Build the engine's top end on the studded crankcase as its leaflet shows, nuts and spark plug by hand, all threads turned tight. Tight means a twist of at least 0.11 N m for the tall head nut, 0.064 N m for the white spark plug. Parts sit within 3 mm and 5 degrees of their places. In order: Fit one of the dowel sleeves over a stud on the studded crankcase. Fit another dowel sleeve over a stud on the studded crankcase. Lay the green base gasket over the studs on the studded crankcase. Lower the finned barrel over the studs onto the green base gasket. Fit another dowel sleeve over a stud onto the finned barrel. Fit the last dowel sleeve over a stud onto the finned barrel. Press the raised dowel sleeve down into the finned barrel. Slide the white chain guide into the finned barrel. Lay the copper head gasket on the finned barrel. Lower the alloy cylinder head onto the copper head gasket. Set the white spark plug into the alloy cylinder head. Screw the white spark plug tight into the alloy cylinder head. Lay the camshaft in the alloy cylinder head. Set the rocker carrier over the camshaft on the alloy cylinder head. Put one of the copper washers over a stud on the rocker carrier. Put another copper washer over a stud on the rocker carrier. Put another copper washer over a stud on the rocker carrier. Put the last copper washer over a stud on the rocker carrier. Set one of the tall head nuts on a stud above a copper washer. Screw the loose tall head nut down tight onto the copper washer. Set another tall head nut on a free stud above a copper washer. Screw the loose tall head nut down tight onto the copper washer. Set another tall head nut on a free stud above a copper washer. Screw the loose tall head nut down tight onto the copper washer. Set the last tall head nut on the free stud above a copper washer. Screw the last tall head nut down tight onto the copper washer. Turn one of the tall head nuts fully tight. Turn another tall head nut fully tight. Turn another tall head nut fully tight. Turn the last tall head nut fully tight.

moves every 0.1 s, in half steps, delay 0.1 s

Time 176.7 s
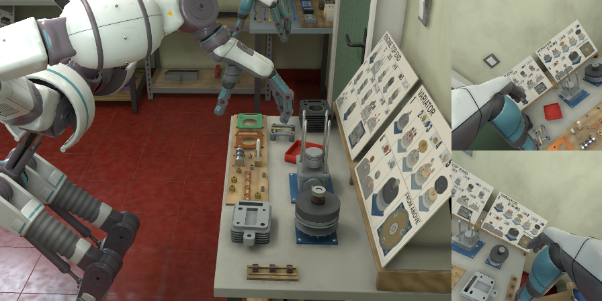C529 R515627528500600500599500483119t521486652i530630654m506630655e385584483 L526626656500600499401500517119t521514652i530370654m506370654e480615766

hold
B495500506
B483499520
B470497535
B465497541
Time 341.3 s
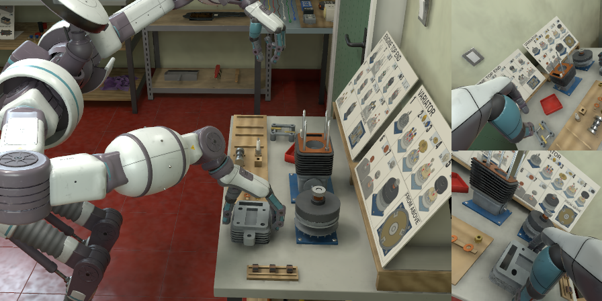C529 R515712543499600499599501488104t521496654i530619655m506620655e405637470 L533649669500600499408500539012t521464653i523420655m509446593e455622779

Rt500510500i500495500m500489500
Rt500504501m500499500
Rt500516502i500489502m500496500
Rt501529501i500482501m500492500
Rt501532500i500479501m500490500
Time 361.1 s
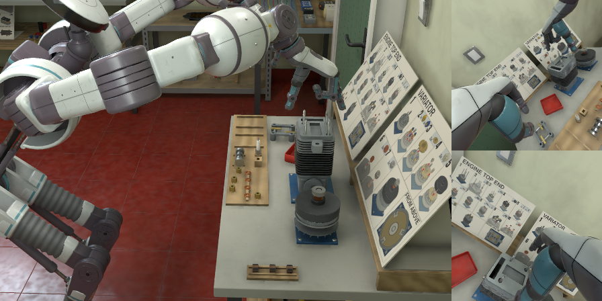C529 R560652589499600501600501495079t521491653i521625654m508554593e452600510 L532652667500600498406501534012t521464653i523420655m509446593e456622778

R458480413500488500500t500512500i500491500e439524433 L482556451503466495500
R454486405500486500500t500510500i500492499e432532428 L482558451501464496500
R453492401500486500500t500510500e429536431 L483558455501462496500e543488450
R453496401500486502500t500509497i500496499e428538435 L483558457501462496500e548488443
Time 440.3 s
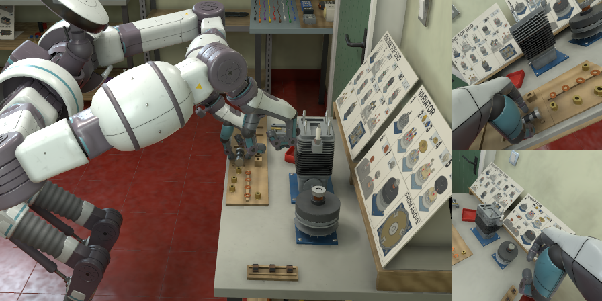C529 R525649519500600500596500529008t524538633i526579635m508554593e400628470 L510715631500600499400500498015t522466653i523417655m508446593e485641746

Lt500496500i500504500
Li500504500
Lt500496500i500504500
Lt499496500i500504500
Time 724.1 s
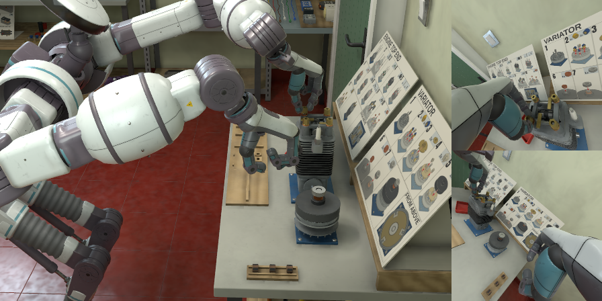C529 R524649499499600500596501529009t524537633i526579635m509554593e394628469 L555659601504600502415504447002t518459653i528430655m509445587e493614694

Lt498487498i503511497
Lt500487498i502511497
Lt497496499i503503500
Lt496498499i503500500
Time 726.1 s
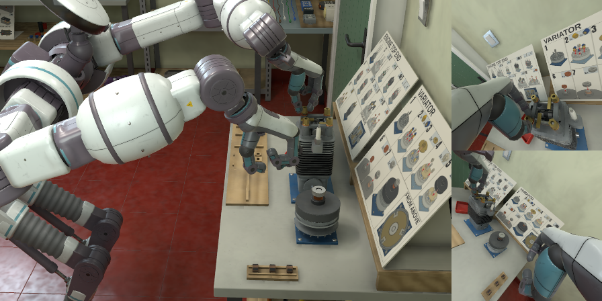C529 R524649499499600500596501529009t524537633i526579635m509554593e394628469 L555660600504600502415504447000t517458653i529430654m509445587e493614694

Lt499487498i502511497
hold
Lt497497500i503501500
Lt495500500i504498500
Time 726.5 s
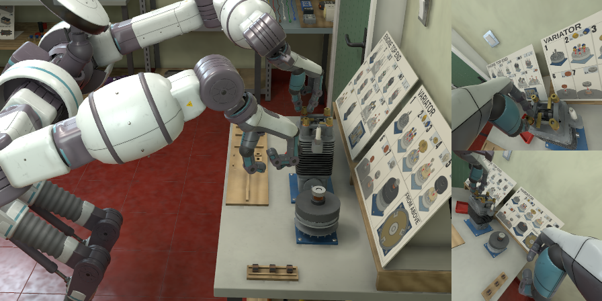C529 R524649499499600500596501529009t524537633i526579635m509554593e394628469 L554660601504600502415504447000t510454653i535434654m509445587e493614694

Lt496501500i504497500
Lt501504499i500495500
Lt508508499i493493500
Lt513508500i488493500
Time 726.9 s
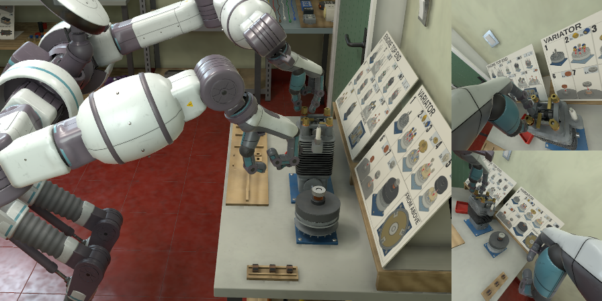C529 R524649499499600500596501529009t524537633i526579635m509554593e394628469 L555660601504600502415504447000t509456652i537430654m509445587e493614695

Lt513506500i488495500
Lt508499500i493501500
Lt504493499i498507499
Lt502489498i501511498
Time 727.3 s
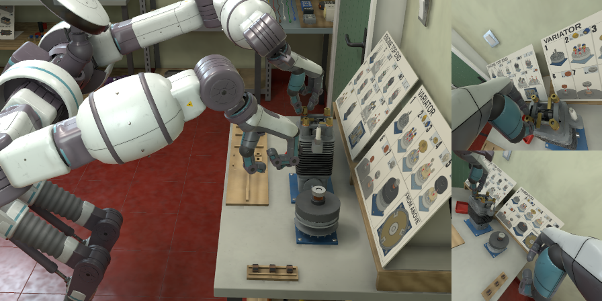C529 R524649499499600500596501529009t524537633i526579635m509554593e394628469 L555660601504600502415504447006t522462652i524426654m509445587e493614694

Lt499490498i501510498
hold
Lt498491498i503509497
Lt497490498
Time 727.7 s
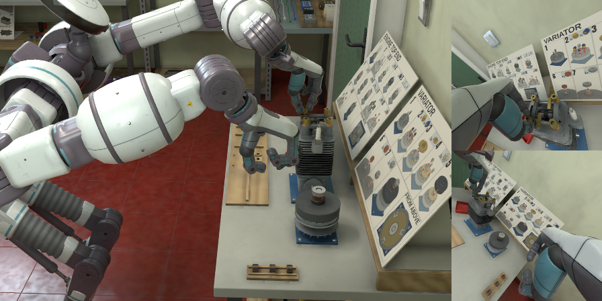C529 R524649499499600500596501529009t524537633i526579635m509554593e394628469 L555660601504600502415504447003t522459652i524429655m509445587e493614694

Lt497489498i505510497
Lt497488498i505510497
Lt497488498i504511497
Lt498487498i502511497
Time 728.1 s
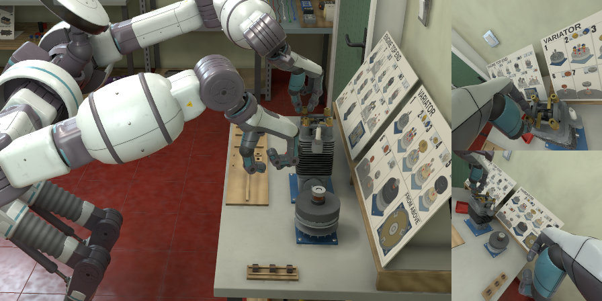C529 R524649499499600500596501529009t524537633i526579635m509554593e394628469 L554660600504600502415504447000t516458653i531431654m509445587e493614694

Li501511497
Lt497496500i502502500
Lt496499499i504499500
Lt495500499i504498500
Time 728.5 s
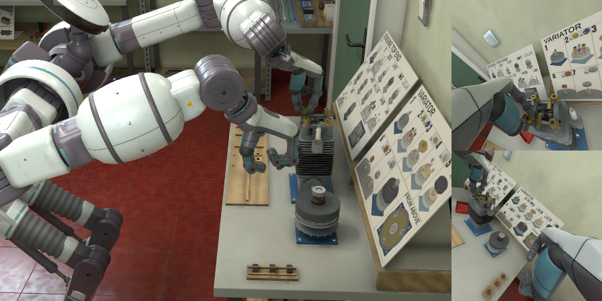C529 R524649499499600500596501529009t524537633i526579635m509554593e394628469 L554660601504600502415504447000t510454653i535434654m509445587e493614694

Lt499503500i502496500
Lt505507500i496493500
Lt512509500i490492500
Lt514507500i487494500
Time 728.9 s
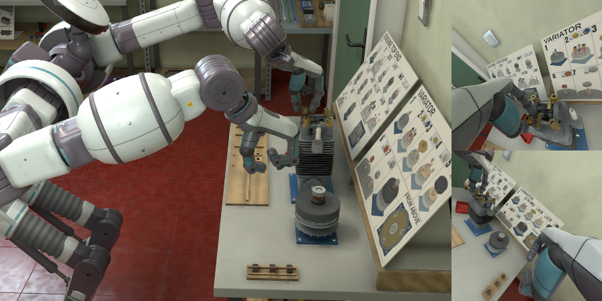C529 R524649499499600500596501529009t524537633i526579635m509554593e394628469 L555660601504600502415504447004t513460653i533427654m509445587e493614694

Lt511502500i491499500
Lt505495499i496505499
Lt502490498i500510498
Lt501489498i501510498
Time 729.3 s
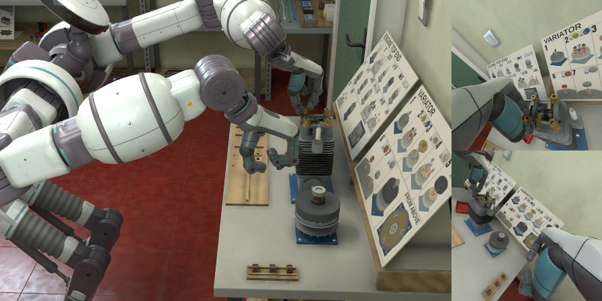C529 R524649499499600500596501529009t524537633i526579635m509554593e394628469 L555660601504600502415504447005t523461652i524427654m509445587e493614694

Lt499491498i502509498
Lt498491498
Lt497491498i503509497
Lt497490498i504510497
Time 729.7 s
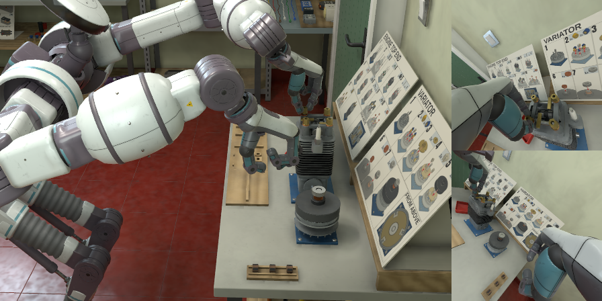C529 R524649499499600500596501529009t524537633i526579635m509554593e394628469 L555660601504600502415504447002t521459652i525429654m509445587e493614694

Lt496489498i504510497
Lt497488498i504511497
Lt498487498i503511497
Lt499487498
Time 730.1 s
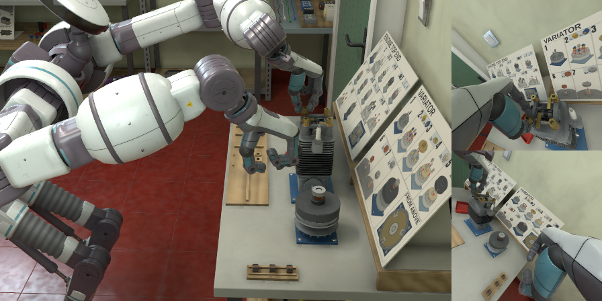C529 R524649499499600500596501529009t524537633i526579635m509554593e394628469 L554660600504600502415504447000t514457653i532432654m509445587e493614694

Li500510497
Lt496498499i503501500
Lt495500499i505499500
L502502500t497502500i504497500
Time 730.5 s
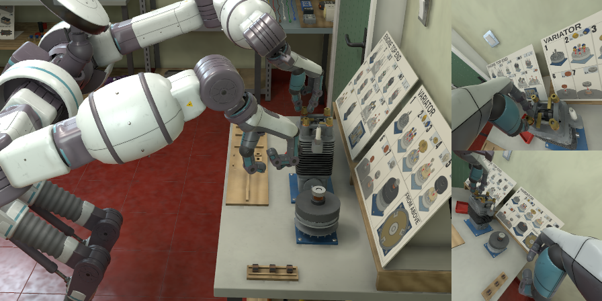C529 R524649499499600500596501529009t524537633i526579635m509554593e394628469 L554660601504600502415504447000t509454652i535434654m509445587e493614694

Lt502505500i499494500
Lt509508500i492492500
Lt513508500i487493500
Lt512504500i489496500
